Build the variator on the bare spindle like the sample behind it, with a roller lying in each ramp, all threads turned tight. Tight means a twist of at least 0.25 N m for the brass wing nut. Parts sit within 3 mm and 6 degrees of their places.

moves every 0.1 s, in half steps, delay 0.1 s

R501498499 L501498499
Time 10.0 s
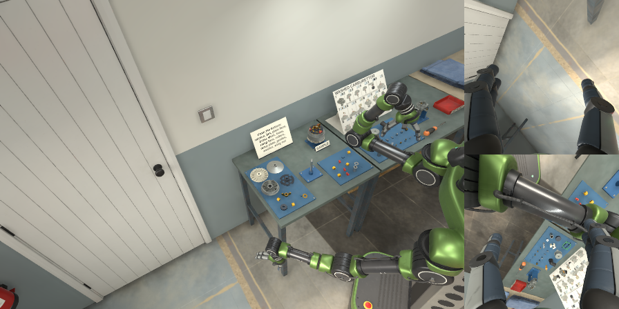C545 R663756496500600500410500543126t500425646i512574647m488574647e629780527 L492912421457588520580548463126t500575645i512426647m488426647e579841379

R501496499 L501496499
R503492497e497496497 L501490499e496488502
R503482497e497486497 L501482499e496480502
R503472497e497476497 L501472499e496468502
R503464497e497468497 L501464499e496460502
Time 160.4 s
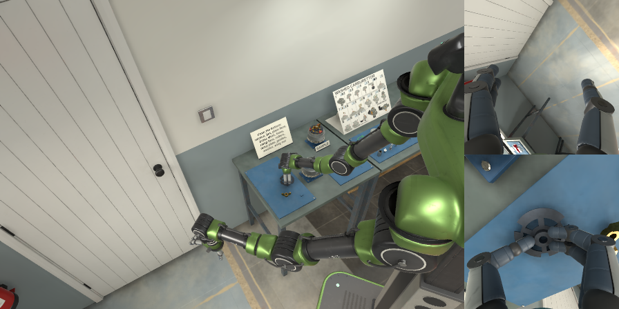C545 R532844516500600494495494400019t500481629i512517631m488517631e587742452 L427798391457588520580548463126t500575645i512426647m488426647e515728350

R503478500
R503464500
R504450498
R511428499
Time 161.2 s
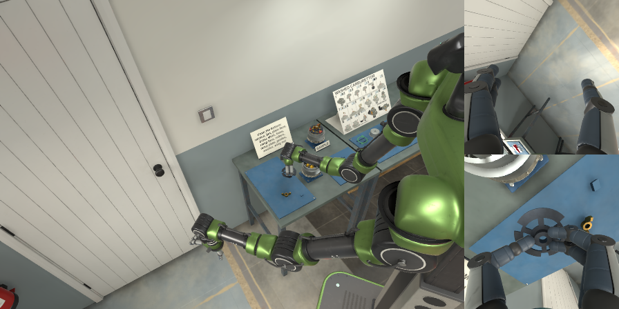C545 R537822517500600494495494400019t500481630i512517631m488517631e599748444 L427798391457588520580548463126t500575645i512426647m488426647e515728350

R573416517500498500500
R575436516
R566452513500498500500
R550470510
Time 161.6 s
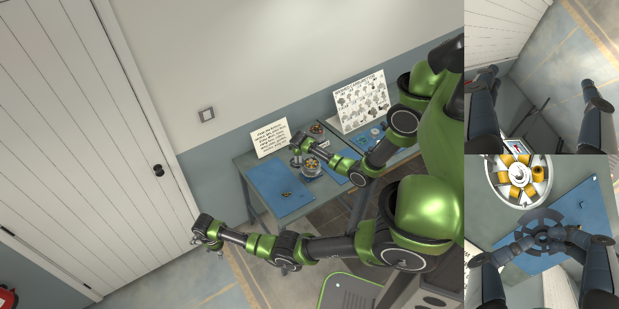C545 R550809520499600494497494400019t500481630i512517631m488517631e606751439 L427798391457588520580548463126t500575645i512426647m488426647e515728350

R532482507
R519490503
R508496500
hold
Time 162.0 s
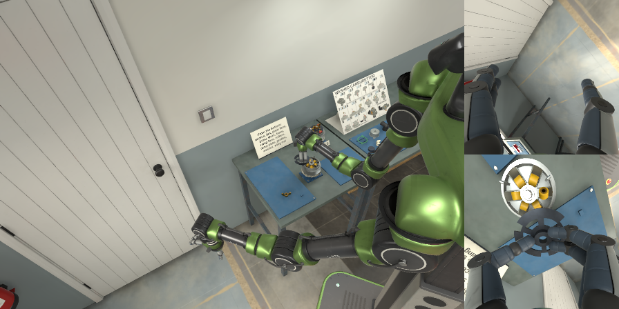C545 R554807521499600494497494400019t500481630i512517631m488517631e608751439 L427798391457588520580548463126t500575645i512426647m488426647e515728350

hold
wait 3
R488502495
R471510490
R445528486501502501500
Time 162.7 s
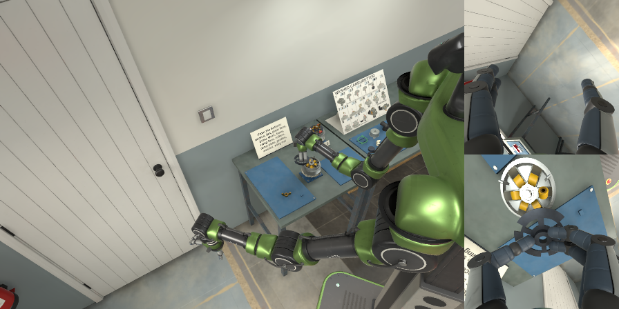C545 R552808520499600494497494400019t500481630i512517631m488517631e607751439 L427798391457588520580548463126t500575645i512426647m488426647e515728350

R428546481501504501500
R419566479501504501500
R424582477501504501500
R438596482
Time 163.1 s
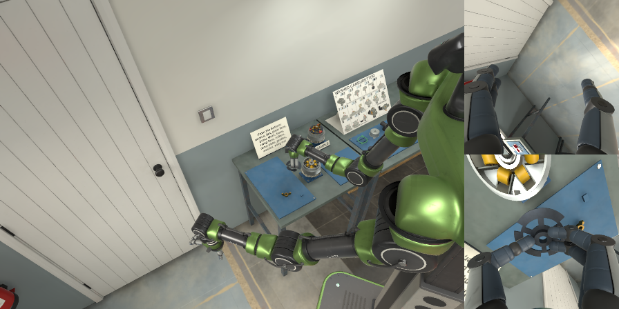C545 R538819517499600495495495400019t500481630i512517631m488517631e600749443 L427798391457588520580548463126t500575645i512426647m488426647e515728350

R455598487
R473590492
R487574494
R496554496
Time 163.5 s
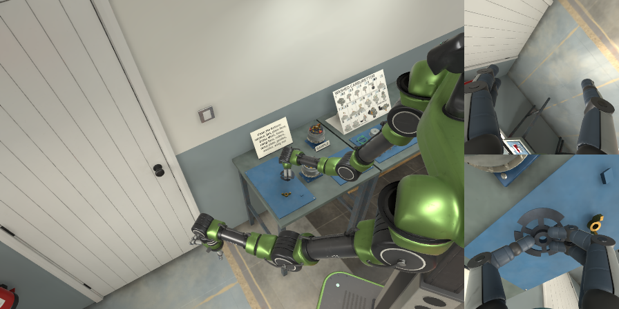C545 R532836516499600495494495400019t500481630i512517631m488517631e591745448 L427799391457588520580548463126t500575645i512426647m488426647e515728350

R500540497501500501500
R503528497
R503520497
hold
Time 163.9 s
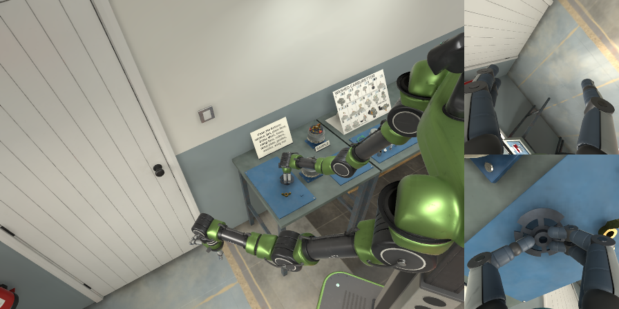C545 R532843516498600495494495400019t500481630i512517631m488517631e588743451 L427798391457588520580548463126t500575645i512426647m488426647e515728350

R501502499
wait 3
R503498497t500505498i500497499m500497499
Rt500500499i500499500m500499500
Rt500498500i500502500m500502500
Rt500497500i500503500m500503500
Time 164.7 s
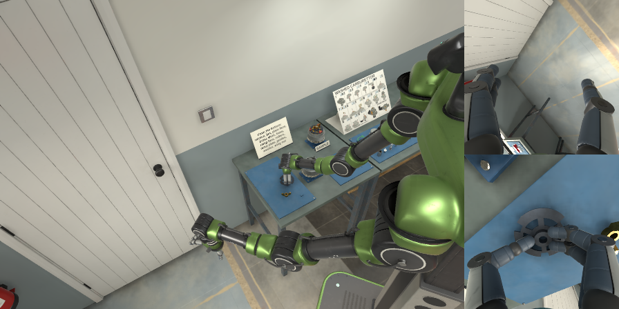C545 R532844516498600496494495400020t500480630i512517631m488517631e588743451 L427798391457588520580548463126t500575645i512426647m488426647e515728350

Rt500497500i500504500m500504500
hold
hold
hold
R501490499
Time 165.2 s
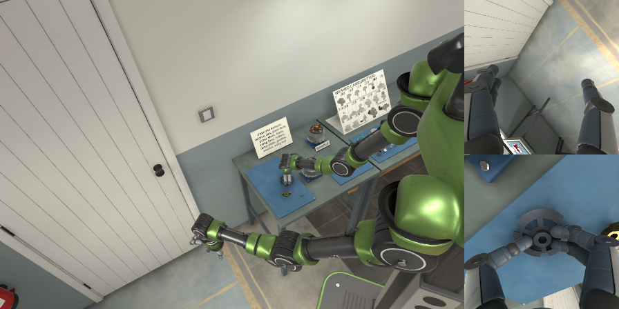C545 R532844516498600495494495400026t500478630i512521631m488521631e588743451 L427798391457588520580548463126t500575645i512426647m488426647e515728350

R501476499
R503466500
R504464498
R501472499
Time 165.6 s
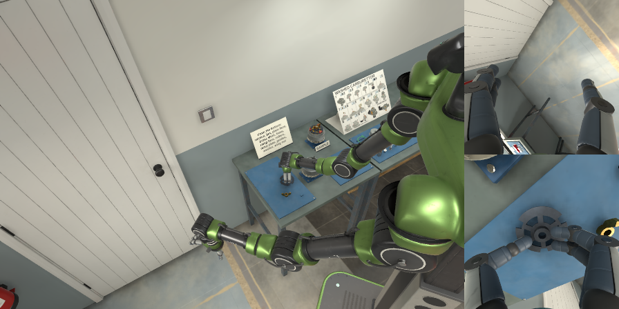C545 R532839516498600496494495400026t500478630i512521631m488521631e590744449 L427798391457588520580548463126t500575645i512426647m488426647e515728350

hold
R501492499
hold
hold
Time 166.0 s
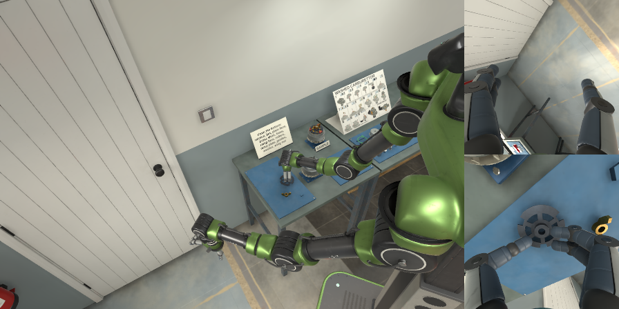C545 R532837516498600495494495400026t500478630i512521631m488521631e591745448 L427798391457588520580548463126t500575645i512426647m488426647e515728350

hold
Rt500498502i500502502m500502502
Rt500487511i500513510m500513510
Rt500467518i500532517m500532517
Rt500455514i500541514m500541514
Rt500461506i500537507m500537507
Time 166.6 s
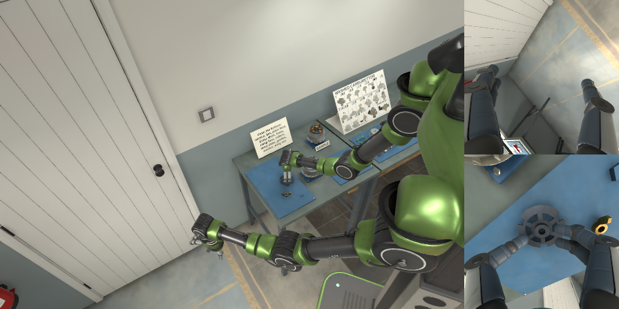C545 R532837516498600495494495400065t500458644i512540645m488540645e591745448 L427798391457588520580548463126t500575645i512426647m488426647e515728350

hold
Rt500489498i500513498m500513498
Rt500496499i500507499m500507499
Ri500504499
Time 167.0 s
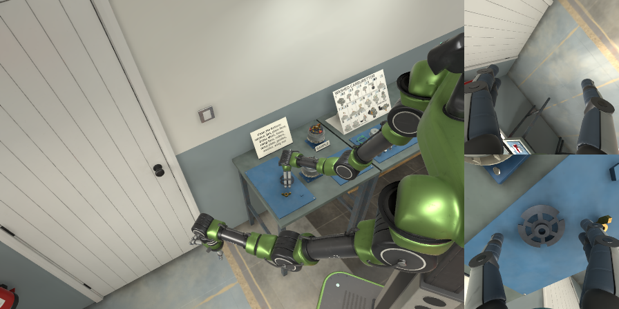C545 R532837516498600495494495400126t500426646i512571647m488571647e591745448 L427798391457588520580548463126t500575645i512426647m488426647e515728350

R501494499t500509500i500492500m500492500
R501484499t500512500i500488500m500488500
R504468498500502500500t500511499
R507448498501506499500t500510499i500491499m500491499
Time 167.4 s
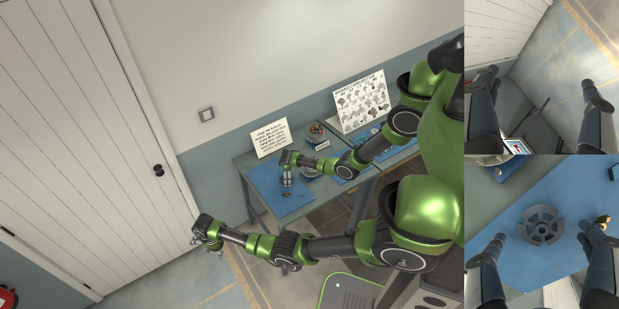C545 R532835516498600496494495400110t500436646i512563647m488563647e592745447 L427798391457588520580548463126t500575645i512426647m488426647e515728350

R515432498501514496500t500511499i500490499m500490499
R525418499502522491500t500512500i500490499m500489499
R540414501502534486500t500513500i500489500m500489500
R554420500500548479500t500513500i500488500m500488500
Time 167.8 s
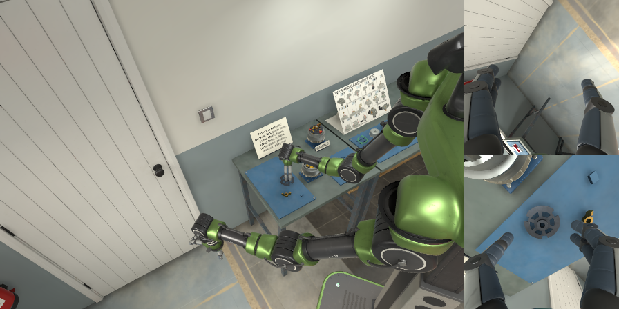C545 R536822516502600497481497402086t500449645i512552646m488551646e595747444 L427798391457588520580548463126t500575645i512426647m488426647e515728350

R567434500498562472500t500513500i500487500m500487500
R578450503497574468500t500512500i500488500m500488500
R585466504492580466500t500512500i500488500m500488500
R585480504488580468500t500512500i500488500m500488500
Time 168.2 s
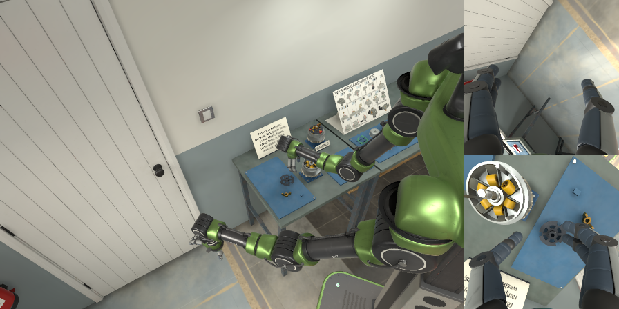C545 R549812516517598491442502418057t500463645i512538647m488538646e593745448 L427798391457588520580548463126t500575645i512426647m488426647e515728350

R578490503487572472500t500512500i500488500m500488500
R570496503487564475500t500512500i500488500m500488500
R557500502488552481500t500511500i500488500m500488500
R547502502489542485500t500503500i500498500m500498500
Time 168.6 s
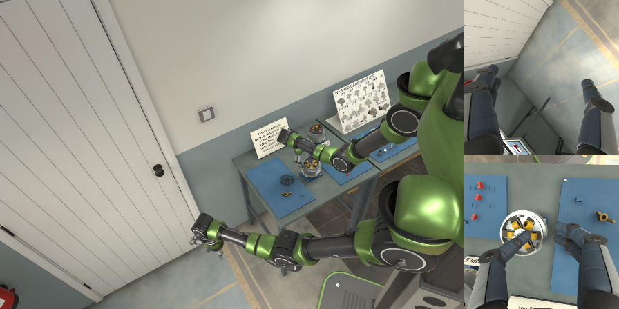C545 R562811516524594474415508448030t500477645i512524647m488524647e589741458 L427798391457588520580548463126t500575645i512426647m488426647e515728350

R535502499491532489500t500510497i500492498m500492498
R525502499494522492500t500501500i500499500m500499500
R514500499496512496500t500508498i500493499m500493499
Rt500498502i500499501m500499501
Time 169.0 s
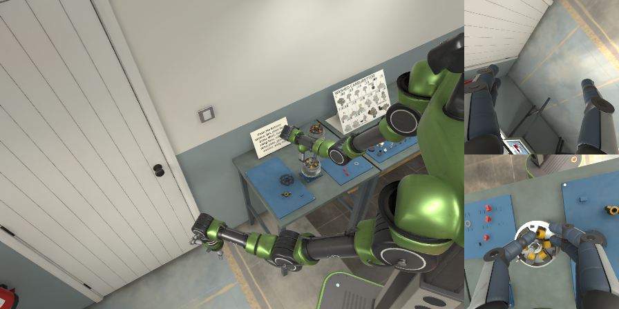C545 R567812517525591466408510461020t500483644i512519646m488519646e588738463 L427798391457588520580548463126t500575645i512426647m488426647e515728350

R504498498t500503499i500497499m500497499
Rt500497502i500500501m500500501
Rt500498501
Rt500497501m500501501
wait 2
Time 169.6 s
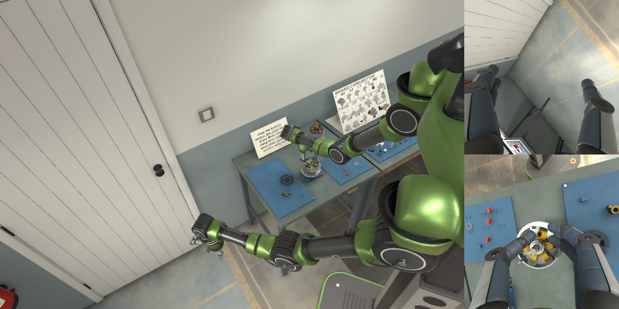C545 R567812517525591466408510462020t500481646i512518647m488518647e588737464 L427798391457588520580548463126t500575645i512426647m488426647e515728350

R501506499t500502499i500498499m500498499
R503514497501500499500t500507497i500494498m500495498
R503520497t500502499i500498499m500498499
R501518496t500507498i500494499m500495499
R500516497t500510496i500491497m500491497
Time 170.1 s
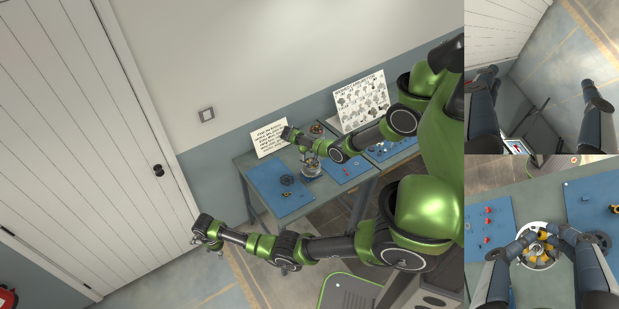C545 R567815517525591466408511462013t500485644i512514646m488515645e587736465 L427798391457588520580548463126t500575645i512426647m488426647e515728350

R500512497t500513495i500490497m500490497
R503510497t500497502i500502501m500502501
R501506499t500491505i500507503m500506503
R503504497t500489505
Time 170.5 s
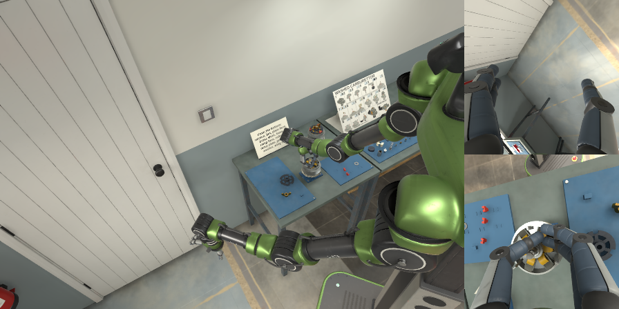C545 R567817517525591466408511462000t500492642i512509644m488509644e586735466 L427798391457588520580548463126t500575645i512426647m488426647e515728350

Rt500495502
hold
hold
hold
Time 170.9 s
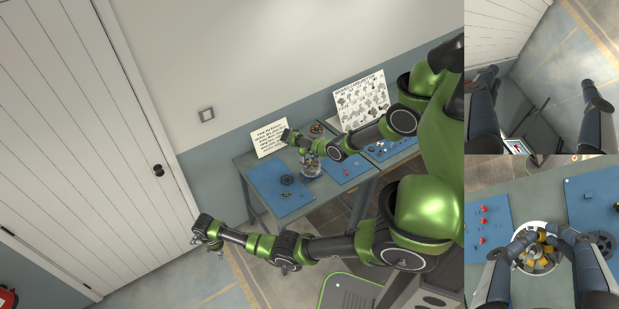C545 R567818517525591466408511462013t500484645i512515647m488514646e586735466 L427798391457588520580548463126t500575645i512426647m488426647e515728350

hold
hold
hold
Rm500502501
R503496497
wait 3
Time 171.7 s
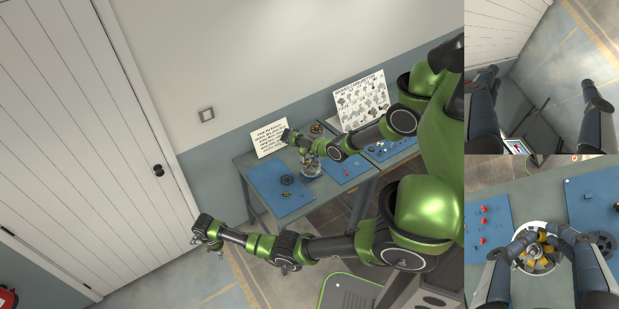C545 R567818517525591466408511462013t500484645i512515647m488515647e587736466 L427798391457588520580548463126t500575645i512426647m488426647e515728350

R501498496t500501500i500499500m500499500
Rt500504499i500497499m500496499
Rt500507497i500494498m500494498
R500498497t500508497i500493498m500493498
hold
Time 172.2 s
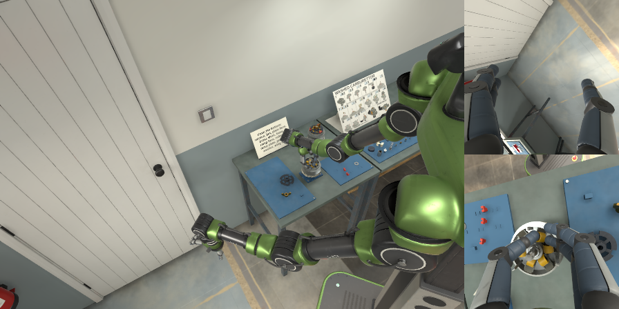C545 R567818516525591466408511462003t500490643i512510645m488510645e586736466 L427798391457588520580548463126t500575645i512426647m488426647e515728350

Rt500501500i500499500m500499500
hold
hold
hold
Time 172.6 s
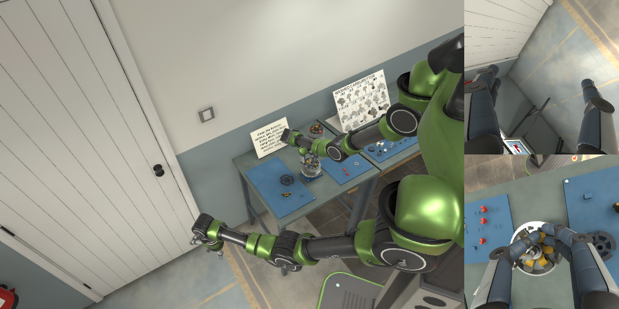C545 R567818516525591466408511462001t500490643i512509645m488509645e586735466 L427798391457588520580548463126t500575645i512426647m488426647e515728350

R503498497
R503496497
R503494497t500501500m500499500
hold
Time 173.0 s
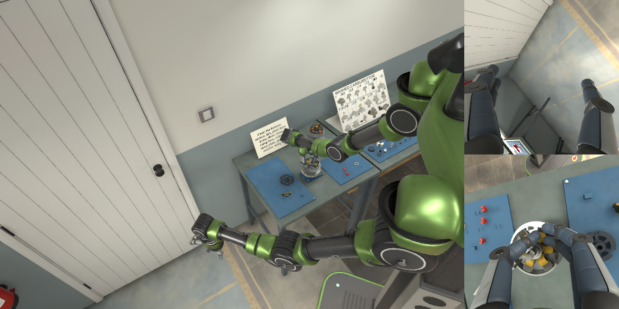C545 R567817516525591466408511462001t500491643i512509645m488509646e587736466 L427798391457588520580548463126t500575645i512426647m488426647e515728350

Rt500501500i500499500m500498499
Rt500502500m500498499
Rt500497502i500502501m500502501
Rm500503502
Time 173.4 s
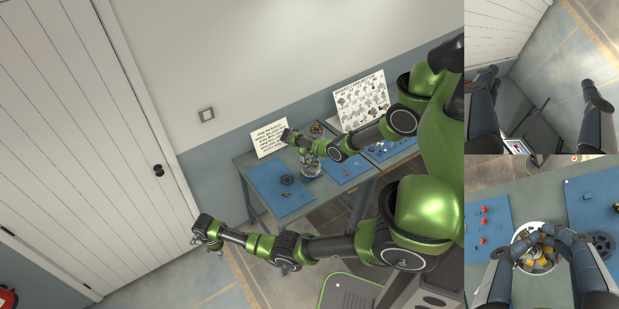C545 R567817516525591466408511462000t500492644i512508645m488508645e587736465 L427798391457588520580548463126t500575645i512426647m488426647e515728350

hold
Rt500498501
Rt500497501i500503501m500502500
R503494497500500506500t500493501i500507501m500506500
R504490498501502511500t500494500
